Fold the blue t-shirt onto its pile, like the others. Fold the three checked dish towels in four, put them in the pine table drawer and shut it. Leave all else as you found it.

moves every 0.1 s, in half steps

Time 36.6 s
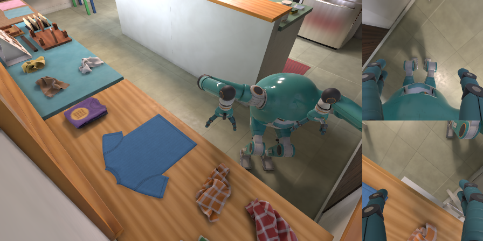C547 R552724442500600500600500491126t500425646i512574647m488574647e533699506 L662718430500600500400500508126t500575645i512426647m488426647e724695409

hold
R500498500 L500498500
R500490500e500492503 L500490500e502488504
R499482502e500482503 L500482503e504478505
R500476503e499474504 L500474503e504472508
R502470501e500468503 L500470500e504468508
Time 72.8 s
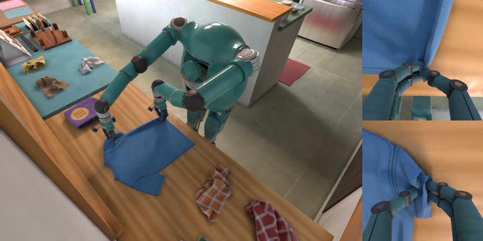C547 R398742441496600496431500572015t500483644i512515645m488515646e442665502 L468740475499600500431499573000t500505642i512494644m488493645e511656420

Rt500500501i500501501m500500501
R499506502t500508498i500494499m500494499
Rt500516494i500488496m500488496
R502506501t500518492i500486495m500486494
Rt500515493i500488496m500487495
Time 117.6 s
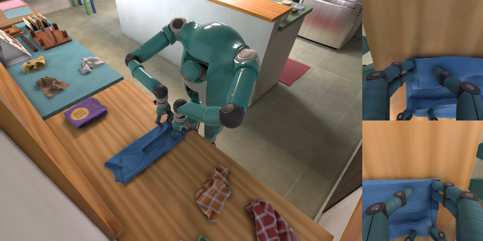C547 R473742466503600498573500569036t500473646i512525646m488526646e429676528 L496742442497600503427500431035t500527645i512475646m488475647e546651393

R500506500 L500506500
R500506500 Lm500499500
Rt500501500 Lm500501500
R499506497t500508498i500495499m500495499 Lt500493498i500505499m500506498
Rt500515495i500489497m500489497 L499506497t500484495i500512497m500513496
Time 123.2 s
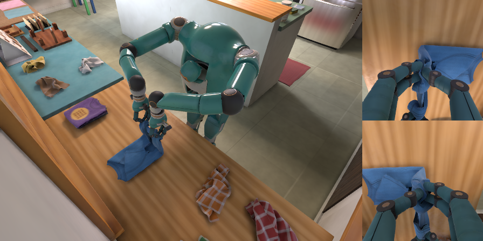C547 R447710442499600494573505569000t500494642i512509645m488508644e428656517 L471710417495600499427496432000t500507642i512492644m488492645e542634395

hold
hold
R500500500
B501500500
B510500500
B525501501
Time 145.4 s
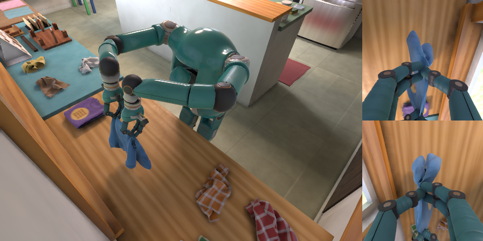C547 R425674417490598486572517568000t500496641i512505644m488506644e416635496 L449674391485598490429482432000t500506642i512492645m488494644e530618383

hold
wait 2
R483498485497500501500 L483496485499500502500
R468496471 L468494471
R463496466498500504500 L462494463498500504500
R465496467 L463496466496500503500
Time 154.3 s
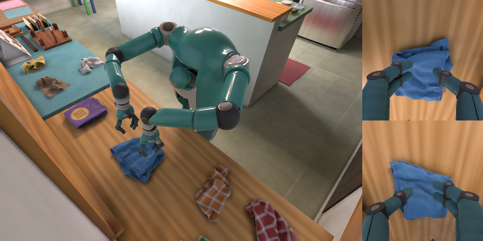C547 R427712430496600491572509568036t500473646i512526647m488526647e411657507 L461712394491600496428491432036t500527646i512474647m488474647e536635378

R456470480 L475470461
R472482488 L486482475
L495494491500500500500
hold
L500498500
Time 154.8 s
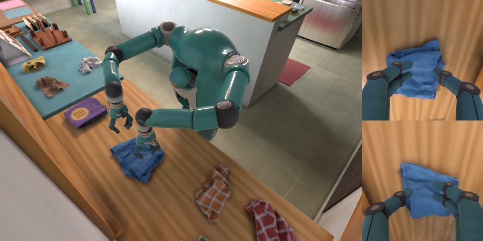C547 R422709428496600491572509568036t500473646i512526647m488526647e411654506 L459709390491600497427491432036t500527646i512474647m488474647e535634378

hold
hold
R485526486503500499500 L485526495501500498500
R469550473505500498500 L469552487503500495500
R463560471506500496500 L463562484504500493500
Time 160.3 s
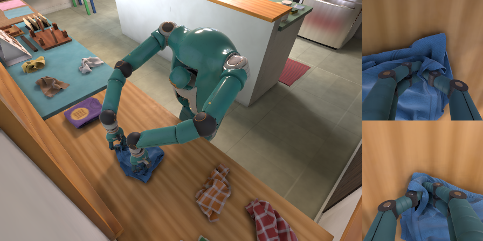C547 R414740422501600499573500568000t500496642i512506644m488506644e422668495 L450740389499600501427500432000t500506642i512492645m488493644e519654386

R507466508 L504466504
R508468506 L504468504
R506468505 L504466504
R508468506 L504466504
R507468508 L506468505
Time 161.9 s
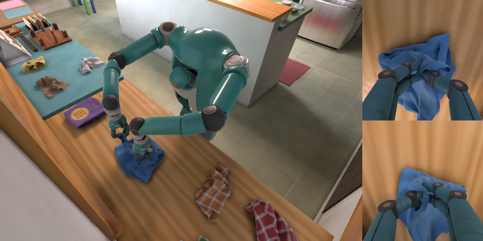C547 R420723428501600499573500568000t500496642i512506644m488506644e414660503 L456723394499600501427500432000t500506642i512492645m488493644e526642381

R526474529 L524476528
R526474529 L523476525
R524476528 L523476525503498499500
R524476528 L525474526
R526474529501498498500 L525474526
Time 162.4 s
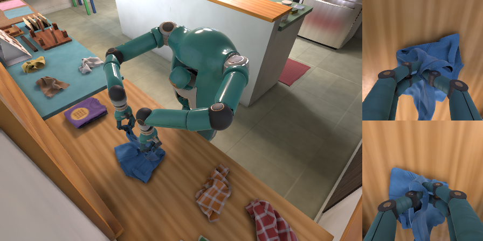C547 R427716436501600499573500568000t500496642i512506644m488506644e410658509 L462716401499600501428500431000t500506642i512492645m488493644e531637379

R523476525 L523476525
R515486514 L514486516
hold
R500500500
hold
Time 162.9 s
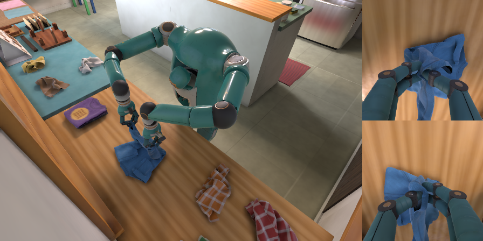C547 R431713439501600499573500569000t500496642i512506644m488506644e409657511 L465713405499600502428500431000t500506642i512492645m488493644e533634379

hold
hold
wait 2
B498500500
B489502502
B475504505
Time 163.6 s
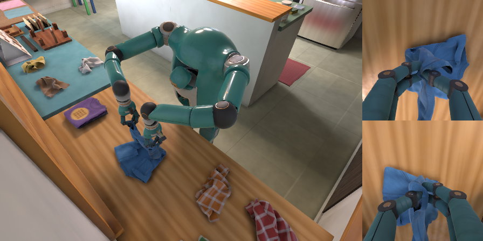C547 R433713440502600499572499569000t500496642i512506644m488506644e410657512 L467713406499600502428501431000t500506642i512492645m488493644e535634380

B460506508
B451507509
B450508509
B457507508
B469505506
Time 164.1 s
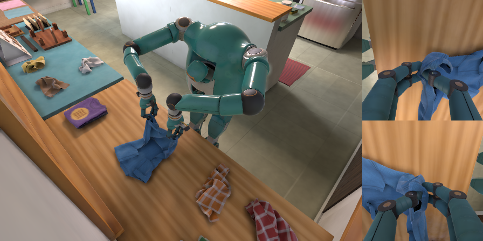C547 R457712452501600499570500571000t500496642i512506644m488506644e430657521 L493713418499600501430500428000t500506642i512492645m488493644e559634393

R495504497500500500500 B485502503
hold
hold
hold
hold
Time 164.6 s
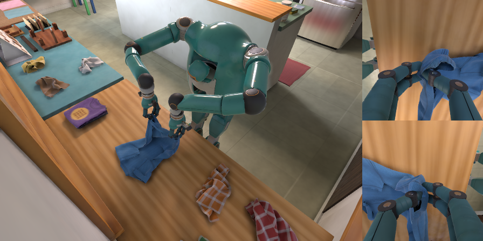C547 R458713452501600499570500572000t500496642i512506644m488506644e433657523 L493713419499600502430501428000t500506642i512492645m488493644e562635395

hold
hold
hold
hold
hold
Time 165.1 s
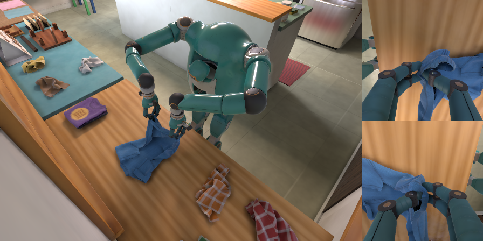C547 R458713452501600499570500572000t500496642i512506644m488506644e433657523 L494713419499600502430500428000t500506642i512492645m488493644e562635396

hold
hold
R506506515495500504500 L503506511495500504500
R512514527491502509500 L507514524491502509500
R514518533491504509500 L511516531490502510500
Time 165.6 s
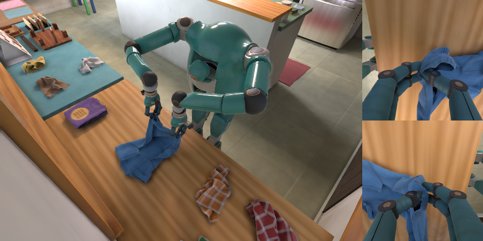C547 R460715456497600495570506571000t500496642i512506644m488506644e432658526 L495715422495600497430494429000t500506642i512492645m488493644e563635395

R515516531491502509500 L512516529492502511500
R513518530491502509500 L512518525491502509500
R514520528491502509500 L512520525491502509500
R514518528490502510500 L511520526490504510500
R515518526490504510500i500482491 L513520526490504510500
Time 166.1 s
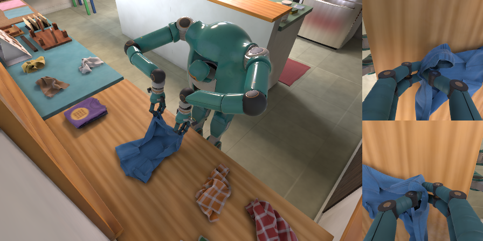C547 R463719464488598486570519568000t500496642i512506644m488506644e430661533 L498720429485598488429481432000t500506642i512492645m488493644e563637395

R516520525491504509500 L514520524491502509500
R514522524491502509500 L514522521491502509500
R515522522493500510500 L515522519493500510500
R517522523493500510500 L516522520493500510500
R516522520491500509500 L516522520491500509500
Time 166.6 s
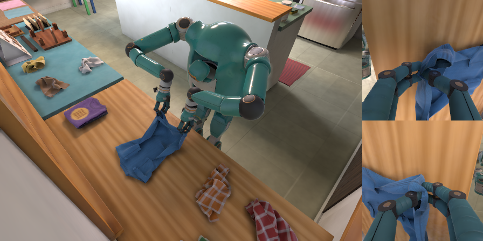C547 R467725469480596479569529566000t500496642i512506644m488506644e430665537 L501725434477596481431471434000t500506642i512492645m488494644e562642395

R515524522491502509500 L516524520491500509500
R515524519493502510500 L515524518491500509500e491524504
R515524518493500508500 L515526518493500510500e490524506
R515526519492500507500 L517526519493500510500e490530506
R515526519491500509500 L517526519492500507500
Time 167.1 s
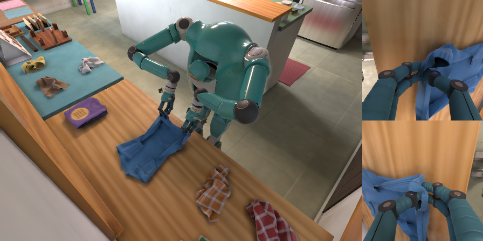C547 R471731474472592471567540563000t500496642i512506644m488506644e431672540 L505732439469591474434460437000t500506642i512492645m488494644e560649396

R515526518493500510500 L516526516492500507500
R515524515493500508500 L515524515493500510500
R510516507495500504500 L510516510
hold
hold
hold
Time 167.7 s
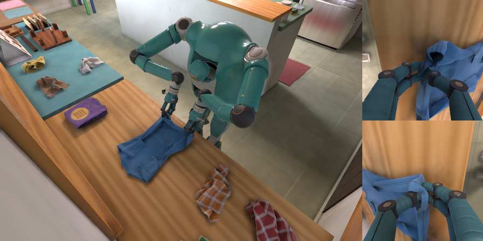C547 R474736477467588467565547560000t500496642i512506644m488506644e433677540 L508736442465588469436453439000t500506642i512493645m488494644e558656398

hold
hold
R501500503503500499500t500518489i500484492m500484492 L502500501502500496500t500481489i500517492m500516492
R502502505505500496500t500515492i500487494m500487494 L504502500506500494500t500483491i500514494m500513494
R503502504506500494500t500510495i500491496m500491496 L503502499506500494500t500489494i500510496m500509496
R503502504507500492500t500498501i500501500m500501500 L503500499506500494500t500501500i500500499m500499500
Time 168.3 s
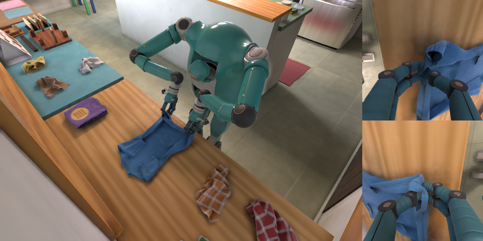C547 R474737478470591470566542562000t500495642i512506645m488506645e433677541 L509737442468591472434458438000t500506643i512492645m488493645e559656397

R504502505507500492500t500489503i500508502m500508502 L502500501506500494500t500509503i500493502m500492502
R502502505506500494500t500488504i500509502m500509502 L504502502506500494500t500511503i500492502m500491502
R503502504507500495500t500487503i500511502m500511502 L504502502507500492500t500513503i500489502m500489502
R503502504507500495500t500494501i500506501m500506501 L504502502507500492500t500506501i500494501m500494501
R505502503507500492500t500495500i500505500m500505500 L504502502507500492500t500504500i500496500m500495500
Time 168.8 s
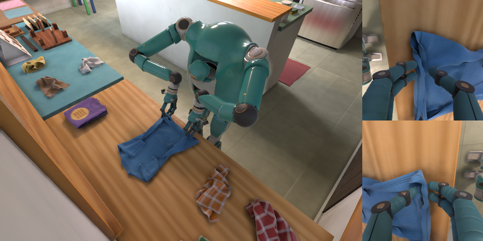C547 R475737479476594476568534564020t500481646i512518647m488518647e433676541 L510737443474594478432466435020t500520646i512482647m488482647e560654397

R503502504507500490500i500503500e496490500 L504504502507500492500t500503500i500497500m500496500
R503502504507500490500t500497500i500503500m500503500 L504504502507500492500
R504504502507500492500t500497500i500504500m500504500 L504504502509500491500t500503500i500496500m500497500
R504504502508500493500t500497500 L501502503509500491500t500503500m500497500
R504504502509500491500t500497500i500503500m500503500 L503502504508500493500t500503500i500497500m500497500e497488501
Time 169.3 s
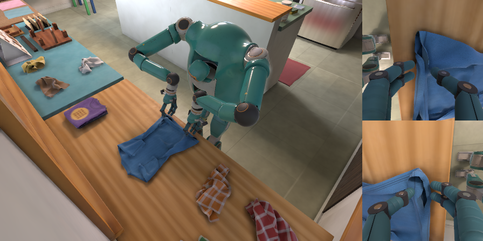C547 R476738480483597483571524566029t500476646i512522647m488522647e432675541 L511738444482597485430476433029t500524646i512477647m488477647e560652396

R504502502507498490500t500497500i500503500m500503500 L503502504507500492500t500503500i500497500m500497500
R503502504507500492500t500499500i500501500m500501500 L505502503507500490500t500501500i500499500m500499500
R505502507508500493500 L506502506509500491500
R508502507507500492500t500501500i500499500m500499500 L506502506507500492500t500499500i500502500m500501500
R508502507507500492500t500505499i500496499m500496499 L507504508506500494500t500495499i500505499m500504499
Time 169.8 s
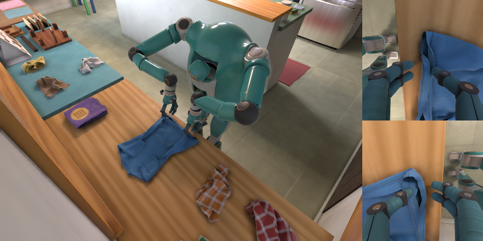C547 R478739482491599489572514568031t500475646i512524647m488524647e432674541 L512739445489599491428486432031t500525646i512477647m488476647e560650396

R509504509507500492500t500503500i500497500m500497500 L510504510506500494500t500497500i500503500m500503500
R510502510506500494500t500508498i500494499m500494499 L513502509507500492500t500492498i500506498m500506499
R510502510506500494500t500502500i500498500m500498500 L512502511507500492500t500498500i500502500m500502500
R512502511507500492500t500506499i500495499m500495499 L510502510506500494500t500495499i500505499m500504499
R512502511508500493500t500500501i500499500m500499500 L512502511506500494500t500500501i500501501m500501501
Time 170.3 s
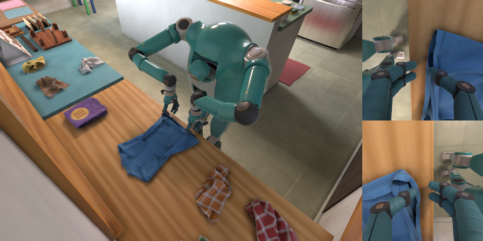C547 R481740485498600495573505568018t500483645i512518646m488518646e432675542 L515739448495600497427495431019t500518645i512483646m488481646e560651396

R512500511507500495500t500504499i500496499m500496499 L512500511508500493500t500495499i500504499m500504499
R510500510506498494500t500498501i500500501m500501501 L510500510508500493500t500501501i500499501m500500501
R512498511507498492500i500501501m500501501 L510498510507500492500i500499500
R512496511507500490500 L512496511507500492500
R510492510509500491500 L510492510507500492500i500499500
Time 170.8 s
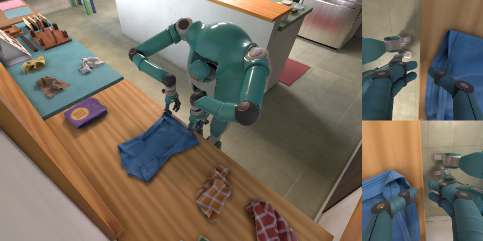C547 R484739488505600502572495569019t500481646i512518647m488518647e432675542 L519739451502600504427504431019t500519646i512483646m488482647e561651396

R507490508508500493500t500498500i500501500m500501500 L508490507508500493500t500502500i500498500m500499500
R504486502 L504486502
R498484499500500500500t500498500i500502500m500502500 L498484499t500503500i500498500m500498500
R495478497i500502500m500502500 L496478495497500501500t500502500i500498500
R492474493499500502500t500498500i500503500m500503500 L492474493t500502500i500497500m500498500e498474499
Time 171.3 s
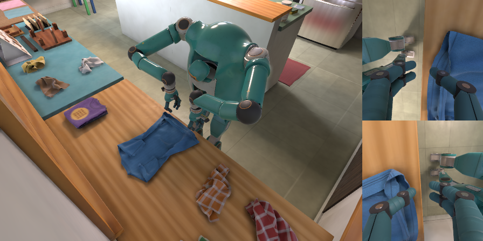C547 R485735488506600504572493569023t500479646i512520647m488520647e431673541 L519735452504600506428507432024t500521646i512480646m488480647e561648396

R490468490t500498500 L490468490i500498500e498470499
R486466488497500501500t500497500i500503500m500503500 L486466488499500502500t500502500i500498500m500497500e503472499
R484462484m500502500 L484462484t500502500
R481460481498500504500 L480460482497500501500i500499500
R488476489 L486474488
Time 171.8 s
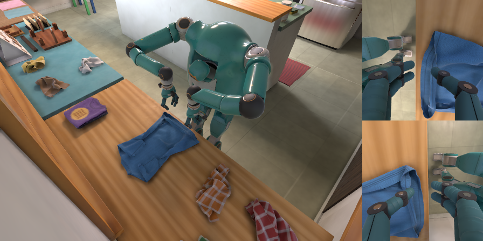C547 R480724484504600502573496569030t500476646i512523647m488523647e430667540 L515724448503600504427505431029t500524646i512478647m488477647e562641395

R496492495500500500500
hold
R500500500
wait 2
R476490489499488502500 L494490481499510502500i500499500
R452478479499478502500 L488478464499518502500
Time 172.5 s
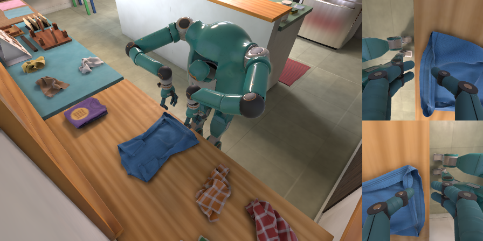C547 R478723483504600502570495571030t500476646i512523647m488523647e429665540 L514723446503600504425505433030t500524646i512477647m488477647e563639395

R442472473499474502500 L485472456499520502500
R444474474497474501500t500499500i500501500m500501500 L487474457499520502500t500501500i500499500m500499500
R444474474497474501500 L487474457499520502500
R444474474499474502500t500499500e493468501 L487474457499520502500t500501500i500499500
R444474474499474502500 L485474456499518502500
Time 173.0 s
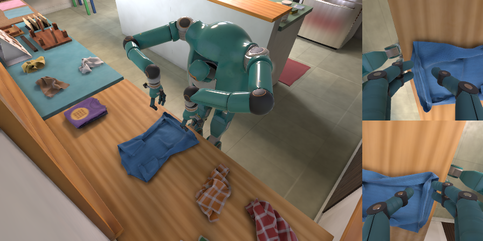C547 R463716476503600502551497586032t500475646i512524647m488524647e427657541 L511716434502600503414503449032t500525646i512476647m488476647e569634394

R442474473498474504500t500499500i500501500m500501500 L485474456497518501500t500501500
R444474474496474503500 L486474458497520501500
R444474474497474501500t500499500 L486474458499520502500t500501500i500499500m500499500
R445474472499474502500 L487474457499520502500
R445474472498472504500i500501500m500501500 L487474457498520504500e509482500
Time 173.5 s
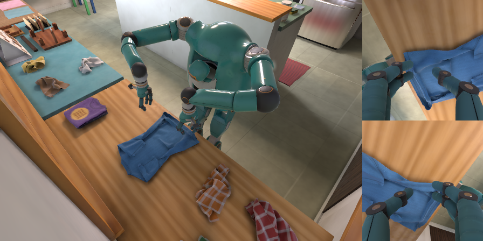C547 R447709469501600501528499596034t500474646i512525647m488525647e426651540 L507709422501600502406501465033t500526646i512475647m488475647e572630394

R445474475498472504500 L487474457498520504500m500499499
R448478478499476502500 L486476458497518501500
R467484485497486501500 L491484475
L497494494500504500500
hold
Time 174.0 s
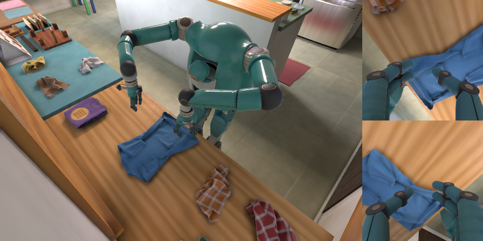C547 R437704464500600500512500599035t500474646i512526647m488525647e426649538 L504704414500600501403500477034t500526646i512475647m488475646e574628394

hold
R523522496500500500500t500501499i500498499m500498499 L491524513500502500500t500499500
R546544495t500501500i500499500m500499500 L483544527499506502500t500494498i500504499m500503499
R553552495t500507499i500494499m500495499 L480552532501506503500t500497500i500503500m500503500
R549546495498500499500t500503500i500497500m500497500 L481546531501506503500t500494498i500505499m500504499
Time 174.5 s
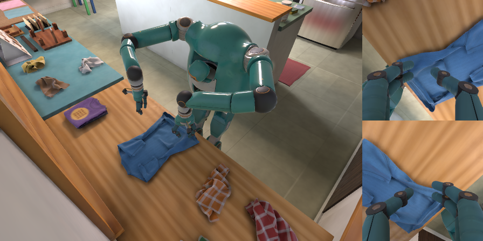C547 R443710463500600500512500599032t500475645i512524647m488524647e427653536 L502710418499600501402499480030t500523645i512476646m488476646e569632394

R550544496t500505499i500495499m500495499 L484544530502506501500t500486495i500511497m500511497
R548544496498500499500t500512496i500490497m500489497 L486544529502506501500t500498501i500503501m500503501
R540542497496500498500t500502500i500499500m500499500 L486542526501506503500t500502501i500500501m500499501
R539540499t500508498i500494499m500494499 L488540526501506503500t500497500i500504499m500503500
R538536498499500497500t500497503i500501502m500502502 L489538524501506503500t500501501i500501500m500502501
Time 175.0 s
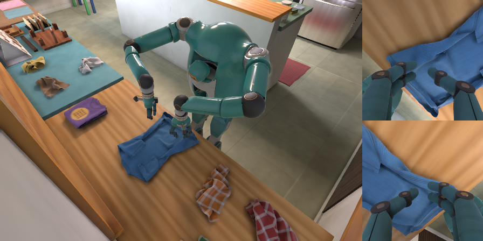C547 R456723462501600498511502599015t500484644i512517645m488517645e429660533 L497723427498600502401498486018t500517644i512483646m488481646e562639395

R535534499t500504499i500497499m500497499 L490536522502506501500t500496499i500504499m500503499
R530532498498500499500t500497502i500500501m500500501 L493534521502506501500t500502502i500500501m500501501
R527532501498500499500t500504499i500496499m500496499 L494532519501508503500t500496499i500503499m500503499e485514508
R523532504498500499500t500499501i500500501m500500501 L498530517501508503500t500487495i500509497m500510497
R519528503498500499500t500506498i500496499m500496499 L498526517t500498500i500501500m500501500
